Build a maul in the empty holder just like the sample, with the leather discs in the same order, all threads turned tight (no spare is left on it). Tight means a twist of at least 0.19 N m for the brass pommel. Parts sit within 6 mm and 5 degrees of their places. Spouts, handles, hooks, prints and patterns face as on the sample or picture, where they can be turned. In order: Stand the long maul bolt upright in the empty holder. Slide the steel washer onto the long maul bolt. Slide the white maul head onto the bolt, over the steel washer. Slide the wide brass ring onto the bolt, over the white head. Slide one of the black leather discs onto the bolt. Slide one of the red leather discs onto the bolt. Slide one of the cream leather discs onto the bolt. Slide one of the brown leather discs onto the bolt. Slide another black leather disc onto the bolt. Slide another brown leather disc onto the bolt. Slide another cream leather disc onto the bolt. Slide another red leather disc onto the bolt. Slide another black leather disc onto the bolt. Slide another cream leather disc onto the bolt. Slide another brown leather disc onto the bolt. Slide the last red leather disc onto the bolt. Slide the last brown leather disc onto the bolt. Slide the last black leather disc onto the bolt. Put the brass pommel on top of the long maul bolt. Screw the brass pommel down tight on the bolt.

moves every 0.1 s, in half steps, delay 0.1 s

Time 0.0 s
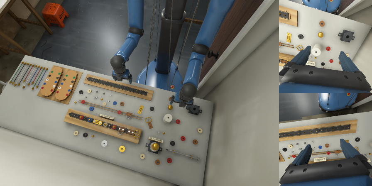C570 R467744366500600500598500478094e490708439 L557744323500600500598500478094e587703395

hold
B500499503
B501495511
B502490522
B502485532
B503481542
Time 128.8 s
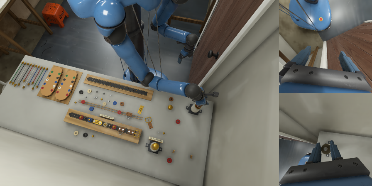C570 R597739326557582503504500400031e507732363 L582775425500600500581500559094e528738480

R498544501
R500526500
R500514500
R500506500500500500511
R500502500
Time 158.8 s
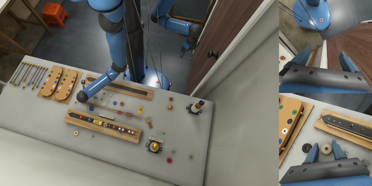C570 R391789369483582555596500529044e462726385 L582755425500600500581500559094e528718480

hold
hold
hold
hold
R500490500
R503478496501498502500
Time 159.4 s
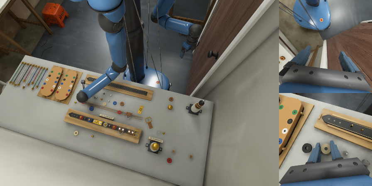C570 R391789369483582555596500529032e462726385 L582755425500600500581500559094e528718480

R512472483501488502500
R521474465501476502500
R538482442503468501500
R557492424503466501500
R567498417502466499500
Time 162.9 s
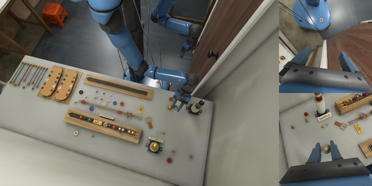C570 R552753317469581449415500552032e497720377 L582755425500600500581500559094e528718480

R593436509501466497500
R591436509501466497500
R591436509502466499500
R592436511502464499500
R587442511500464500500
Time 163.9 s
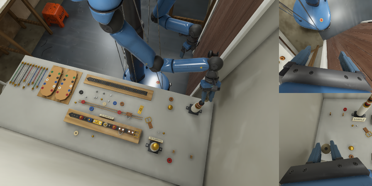C570 R594728323502582443400501497032e520708376 L582755425500600500581500559094e528718480

hold
hold
R498500501
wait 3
R499500498
R499502498
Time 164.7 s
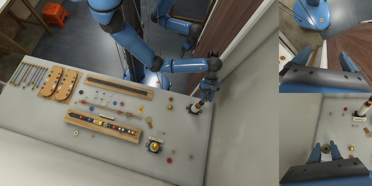C570 R594729323502582443400500497032e520708376 L582755425500600500581500559094e528718480

R500506500
R498508501
R498514501
R500524500
R500542500
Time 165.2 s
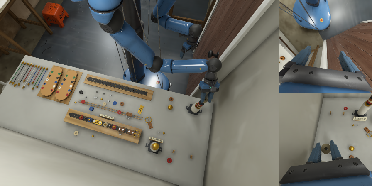C570 R594732323502582443400500497032e519709376 L582755425500600500581500559094e528718480

R500554500
R500544500
R500530500
R500518500
R500508500500500500510
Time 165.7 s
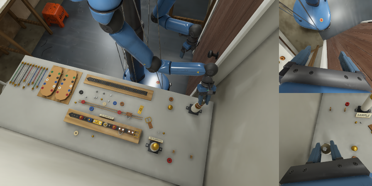C570 R594743323502582443400500497032e517710376 L582755425500600500581500559094e528718480

hold
hold
hold
hold
hold
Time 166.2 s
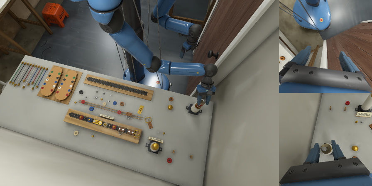C570 R594744323502582443400500497042e516710376 L582755425500600500581500559094e528718480

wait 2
R499496512
R498490523500500500503
R499484540
R497482555
R481498553
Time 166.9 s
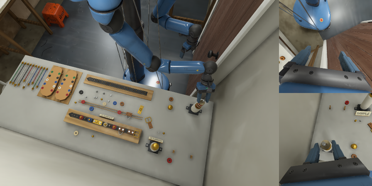C570 R593742327502582443400500496042e516711378 L582755425500600500581500559094e528718480

R464518544
R448542530
R434560516
R430568511
R430568511
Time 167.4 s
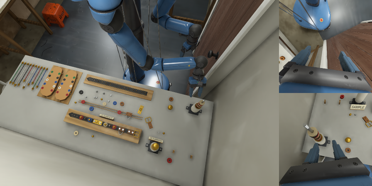C570 R582749338502582443400500497045e504718384 L582755425500600500581500559094e528718480

R430568516
R430568520
R429566519
R430566516
R442564513502498499500
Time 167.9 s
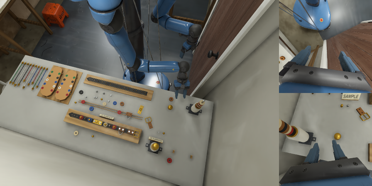C570 R563768342502582443400500496045e483725387 L582755425500600500581500559094e528718480

R459562507
R477548502500500500500
R492530502
R501514502
hold
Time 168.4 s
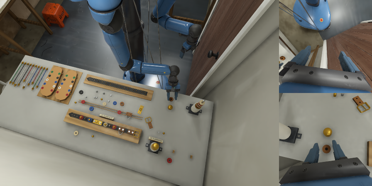C570 R553782343503582443400501496045e473726389 L582755425500600500581500559094e528718480

R500500500
hold
hold
R500510500
R500520500
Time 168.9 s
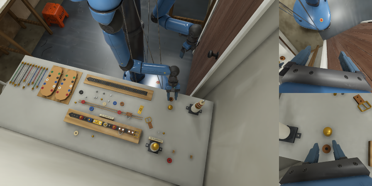C570 R553783344503582443400501496045e473726389 L582755425500600500581500559094e528718480

R500524500
R500524500
R500516500
R501508502
R500502500498502501500
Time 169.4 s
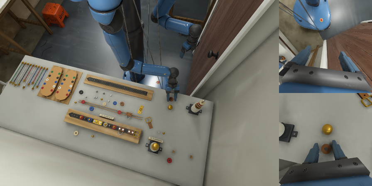C570 R553789343503582443400500496045e474726389 L582755425500600500581500559094e528718480

R500500500
R500500500500500500500
R500500500500500500478
hold
hold
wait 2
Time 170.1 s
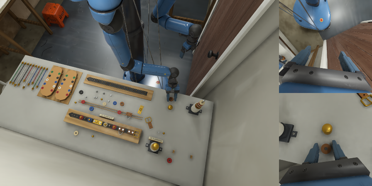C570 R553789344502582442400500497045e474726388 L582755425500600500581500559094e528718480

hold
hold
hold
R500486500
R502470499
R509450496
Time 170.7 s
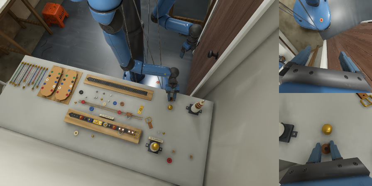C570 R553788344502582442400500497031e474726388 L582755425500600500581500559094e528718480

R519430489
R533416482
R542412477501500502500
R550412474
R553414472500500500500
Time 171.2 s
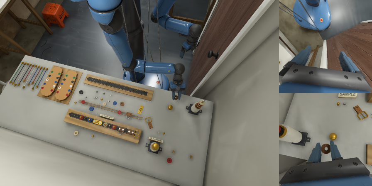C570 R560769340502582443400500496031e480725387 L582755425500600500581500559094e528718480

R555416471
R555416471
R556416469
R556418469
R559418470
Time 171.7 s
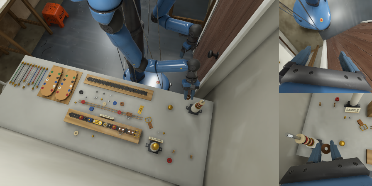C570 R575745332502582443400500497031e499720382 L582755425500600500581500559094e528718480

R559420470
R554430470
R550446474500498500500
R535478481
R523508489
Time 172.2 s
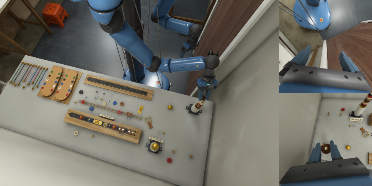C570 R591726324502582443400499496031e518709376 L582755425500600500581500559094e528718480

R511522495
R502520499
R498514501
hold
hold
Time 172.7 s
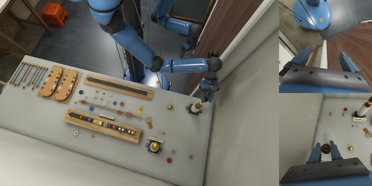C570 R594729323502582443400500496031e519708376 L582755425500600500581500559094e528718480

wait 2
R500500500502502499500
R502502499
R502506499
R500508500
R500506500
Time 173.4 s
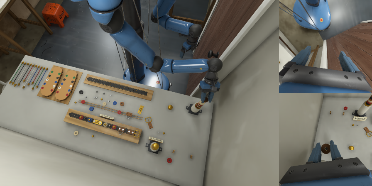C570 R594730323502582443400500497031e520708375 L582755425500600500581500559094e528718480

R500504500
hold
R498502501
hold
R500500500
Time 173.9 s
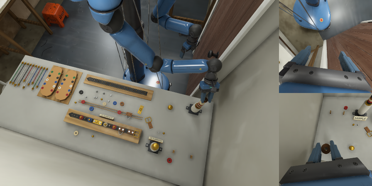C570 R594732323502582443400500497031e519708376 L582755425500600500581500559094e528718480

hold
R500508500
R500518500
R500532500
R500540500497500499500
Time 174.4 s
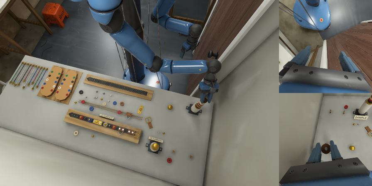C570 R594734323502582443400500497031e519709376 L582755425500600500581500559094e528718480

R500534500
R500524500
R500514500
R498508501500498500511
hold
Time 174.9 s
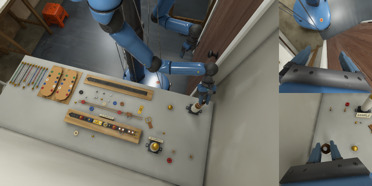C570 R594742323502582442400500496031e517710376 L582755425500600500581500559094e528718480

R500500500500500500500
hold
hold
hold
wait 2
R499494512
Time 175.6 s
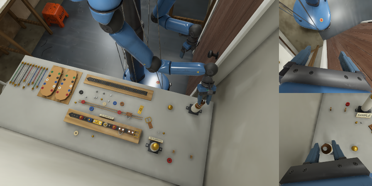C570 R594742323503582442400500496042e517710376 L582755425500600500581500559094e528718480

R499490525500500500503
R499486538
R499482545
R500486527
R499492498
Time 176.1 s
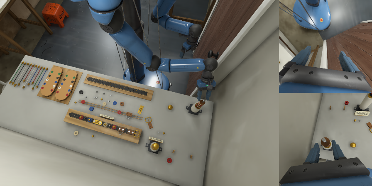C570 R594739330503582442400500496045e516711380 L582755425500600500581500559094e528718480

R498500463
R496506436
R492512415502500499500
R486514402
R478516399
